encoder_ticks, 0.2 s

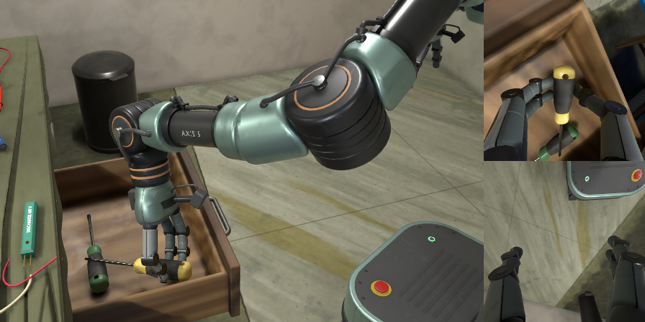R joints -13 0 126 0 -112 -90, 329 -237 79, 0 0 -100, 0 100 0, 126, tips 0 -75 146, 12 74 147, -12 74 147. L joints -14 62 81 54 -89 -68, 276 622 54, -32 13 -94, -44 86 27, 25, tips 0 19 144, 12 -22 147, -12 -23 146. Torso joints 542. Camera -224 959 693, 57 -57 -59, -70 -71 0
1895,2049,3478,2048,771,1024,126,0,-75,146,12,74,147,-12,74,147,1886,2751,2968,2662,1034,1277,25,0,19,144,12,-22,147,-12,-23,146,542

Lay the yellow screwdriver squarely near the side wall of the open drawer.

1895,2049,3477,2049,771,1025,126,0,-75,146,12,74,147,-12,74,147,1913,2732,2946,2652,996,1359,10,0,-3,134,12,2,138,-12,-5,140,543
